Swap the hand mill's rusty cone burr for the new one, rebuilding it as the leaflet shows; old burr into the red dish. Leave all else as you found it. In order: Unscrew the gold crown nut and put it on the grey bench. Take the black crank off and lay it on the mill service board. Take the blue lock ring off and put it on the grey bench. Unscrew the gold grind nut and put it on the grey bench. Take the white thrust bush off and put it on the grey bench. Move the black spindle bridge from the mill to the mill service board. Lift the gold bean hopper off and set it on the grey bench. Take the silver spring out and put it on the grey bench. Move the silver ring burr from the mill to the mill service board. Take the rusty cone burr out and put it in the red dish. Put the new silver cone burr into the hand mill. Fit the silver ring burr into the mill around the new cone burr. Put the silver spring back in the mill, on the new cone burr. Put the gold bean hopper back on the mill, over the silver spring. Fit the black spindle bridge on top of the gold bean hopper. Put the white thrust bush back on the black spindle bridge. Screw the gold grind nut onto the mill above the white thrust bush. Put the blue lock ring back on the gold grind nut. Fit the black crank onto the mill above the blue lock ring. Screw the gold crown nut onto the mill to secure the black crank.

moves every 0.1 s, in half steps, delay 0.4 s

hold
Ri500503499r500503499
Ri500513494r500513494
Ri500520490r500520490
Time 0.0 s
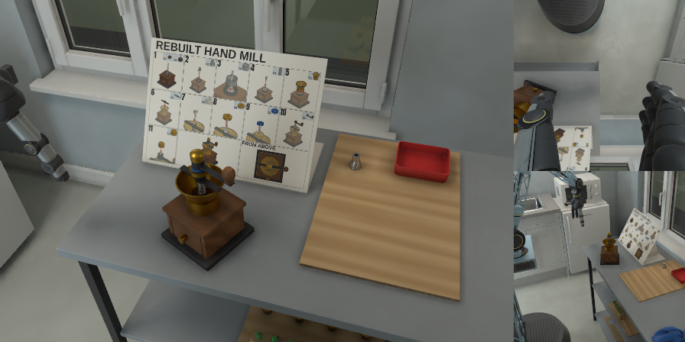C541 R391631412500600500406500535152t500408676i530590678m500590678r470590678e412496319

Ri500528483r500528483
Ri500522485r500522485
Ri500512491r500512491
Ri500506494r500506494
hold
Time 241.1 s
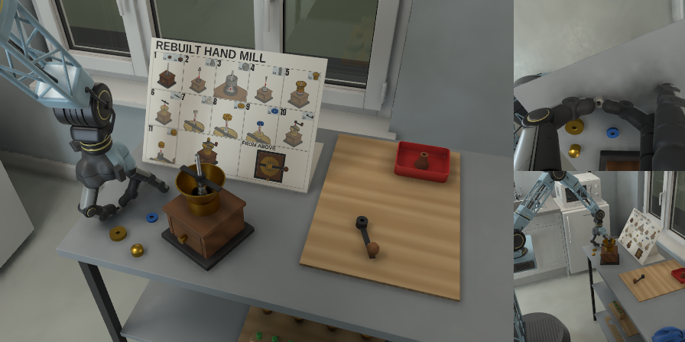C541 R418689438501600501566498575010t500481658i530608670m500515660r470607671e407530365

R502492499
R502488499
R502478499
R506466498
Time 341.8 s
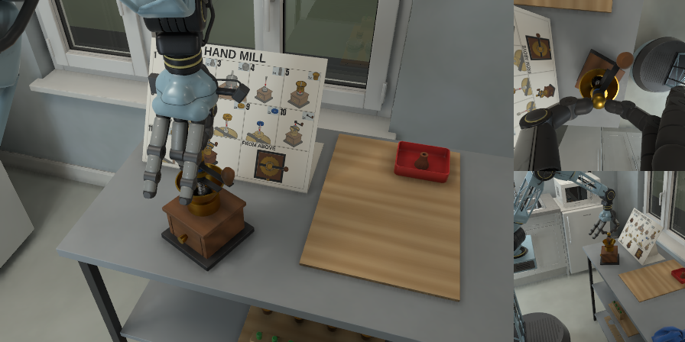C541 R469636419500600500471500404017t500478658i530620661m500518661r470624657e462507320

R497500500500584500500r500492505
R497500500500600500500i500497502m500489494r500492505
R497500500500602500500r500492505
R498500501500600500500i500498501r500492505
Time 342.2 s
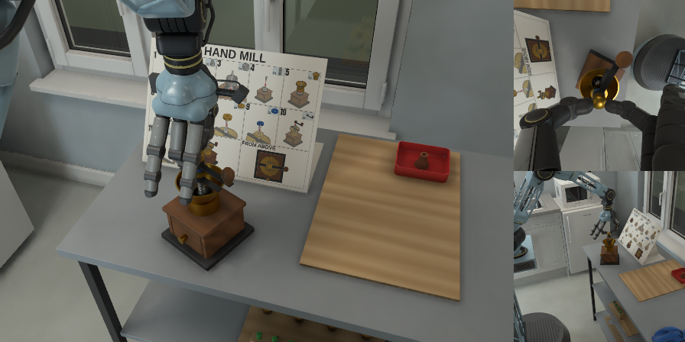C541 R469636419500600500464500407017t500478658i530612667m500519661r470614665e462507320

R498500501500600500500r500492505
R498500501500598500500i500498501r500494503
R498500501500596500500i500496502
R498500501498596501500
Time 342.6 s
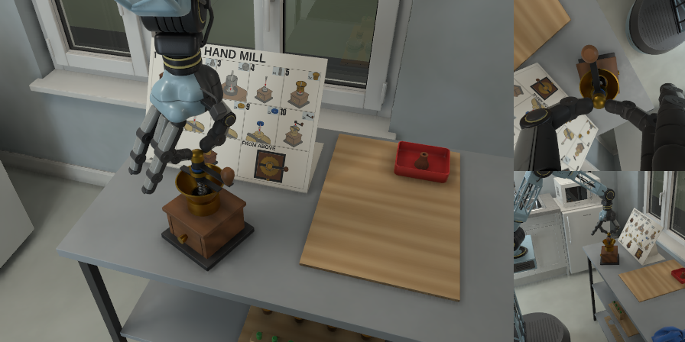C541 R469636419500600500413500450017t500478658i530609670m500519661r470605671e455505322

R498500501501596502500i500495502r500497501
R498500501501596502500i500495502r500497501
R498500501500596500500i500495503
R500500503500596500500i500494503
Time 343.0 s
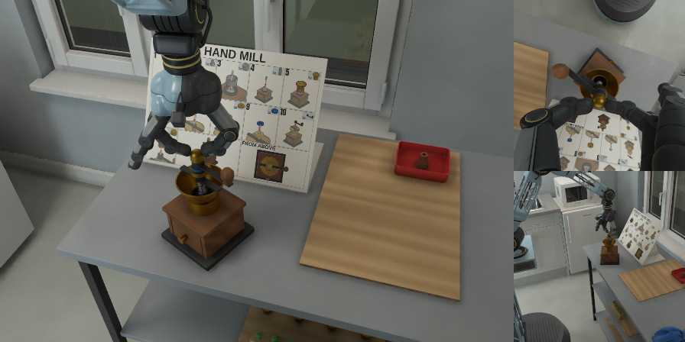C541 R469636419500600500401500516017t500478658i530605672m500519661r470598675e448504324

R500500503500596500500
R500500500500596500500i500498501
R501500502500596500500i500498500m500490495
R501500502500596500500
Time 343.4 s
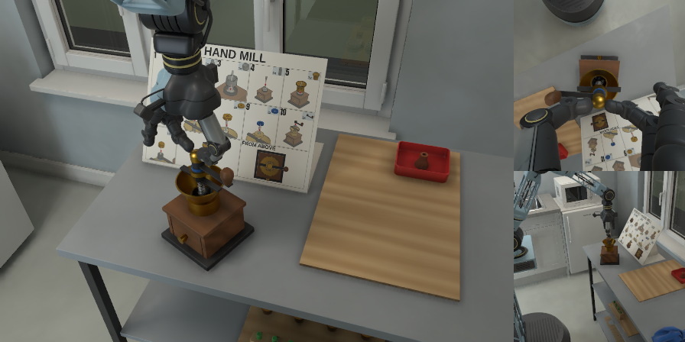C541 R469636419500600500433500574018t500478659i530599674m500519661r470595676e443503326

R501500502500596500500
R500500500500596500500
R500500500500596500500
R502500499500596500500
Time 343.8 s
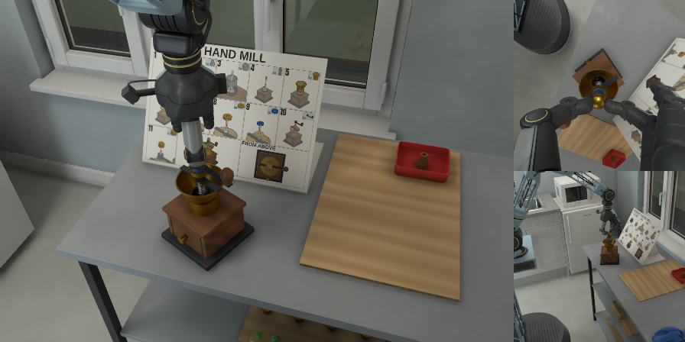C541 R469636420500600500493500600017t500478659i530595676m500518660r470595676e438503328

R502500499500596500500
R502500499500598500500
R503500497500598500500
R502500499500596500500
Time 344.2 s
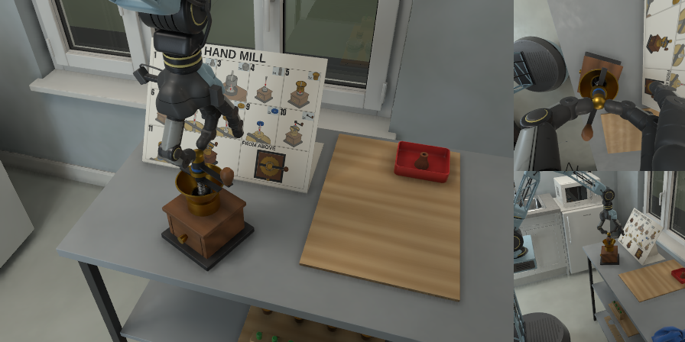C541 R469636420500600500557500582016t500478659i530594676m500518660r470595676e433503330

R500500500500596500500
R500500500500582500500
R502500499500548500500
hold
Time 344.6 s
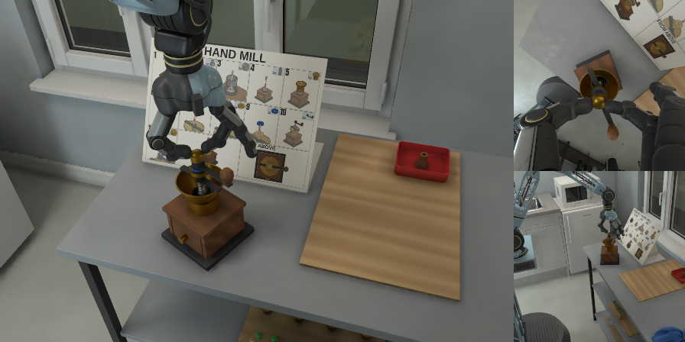C541 R470636420500600500596500529017t500478659i530594676m500519661r470595676e428503332

hold
R500500500t500506496m500491495
Rt500502498m500496498
Rt500499500m500501500
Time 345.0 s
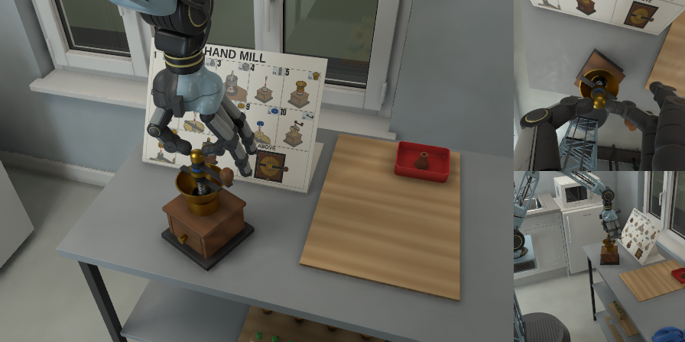C541 R470636420500600500599500483017t500478659i530594676m500519661r470595676e423504334

R500498500
Rt500499500
Rt500498500i500507497m500503500r500507497
Rt500496500i500518490m500505500r500518490
Rt500501500i500518490m500500499r500520488
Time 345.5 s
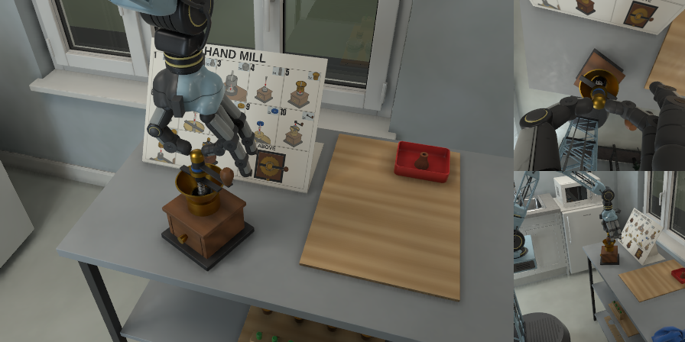C541 R470636420500600500599500483018t500478658i530594676m500519661r470595676e423504334

R500498500t500498499i500516490m500502499r500518488
R500494500t500495499i500512492m500505499r500513490
R500486500t500491500i500510493m500509500r500510493
R502480499t500489500i500508494m500511500r500506495
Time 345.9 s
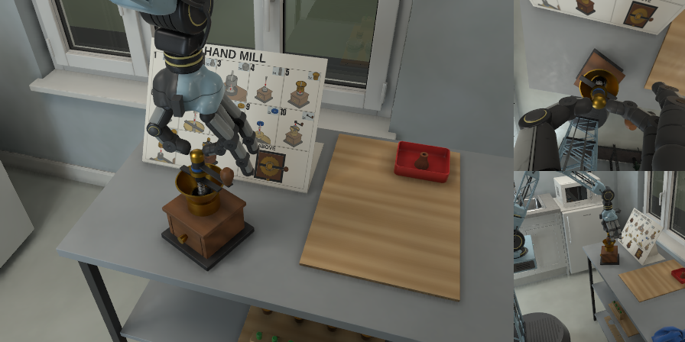C541 R470636420500600500599500483022t500476658i530601673m500522661r470602673e423504334

R502468499t500488505i500505496m500511505
R500458500t500489508m500511509r500502499
R499440498
R499424498
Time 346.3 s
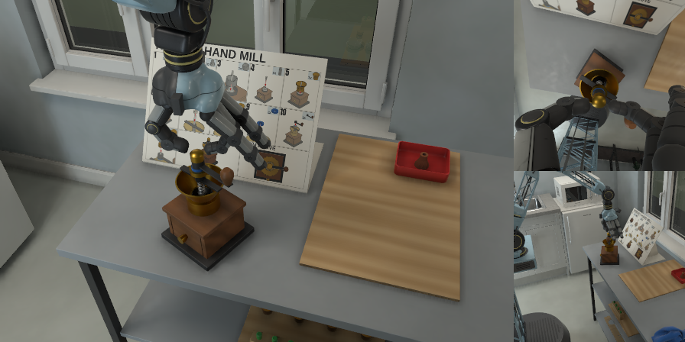C541 R470634420500600500599500483031t500472658i530620661m500526660r470621660e423503333

R500418500
R500424500
R500442500
R500458500
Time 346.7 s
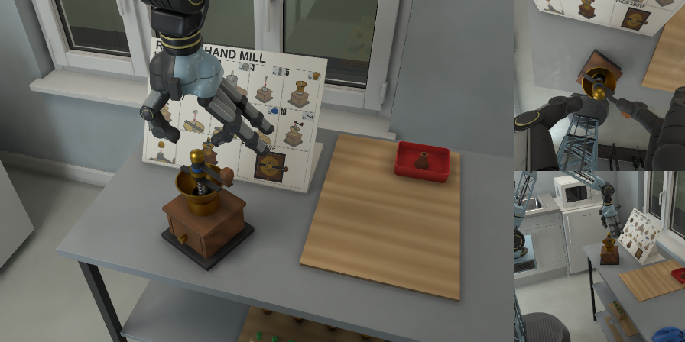C541 R470626420500600500599500483057t500459664i530624657m500540668r470625657e422501330

R500478500t500499500
Rt500499501
R500500500
hold
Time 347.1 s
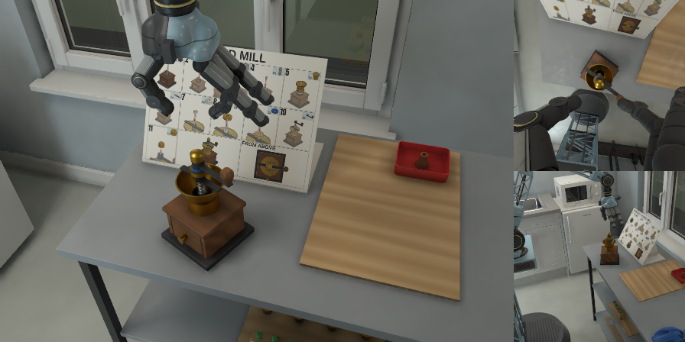C541 R470611419500600500599500483060t500458667i530624657m500541669r470625657e421498323

hold
hold
hold
hold
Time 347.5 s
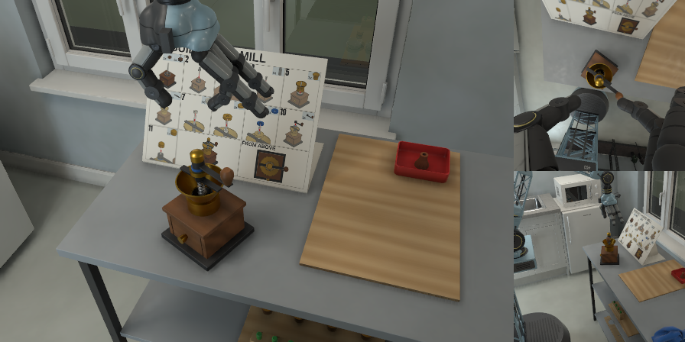C541 R470609420500600500599500483061t500457667i530624657m500541669r470625657e421498323

hold
hold
hold
hold
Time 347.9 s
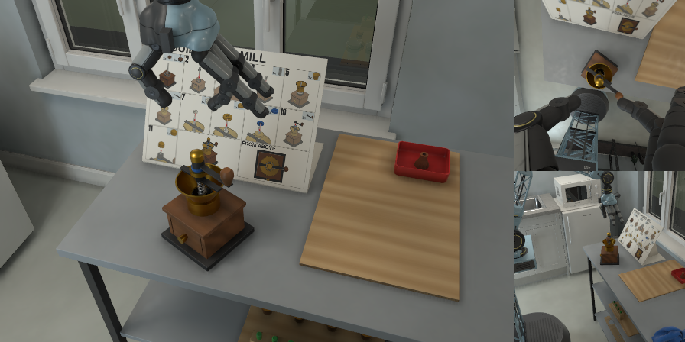C541 R470609420500600500599500483061t500457667i530624657m500541669r470625657e421498323

hold
hold
hold
hold
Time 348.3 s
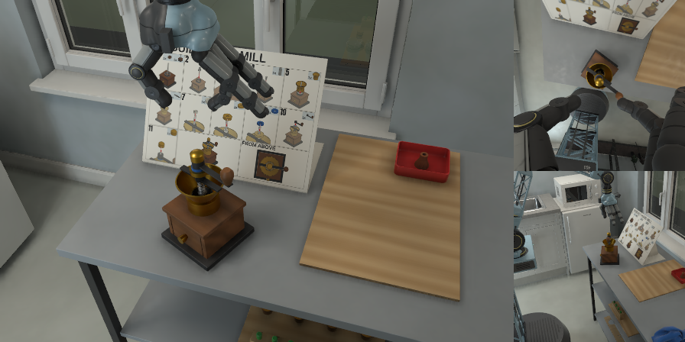C541 R470609420500600500599500483061t500457667i530624657m500541669r470625657e421498323

done
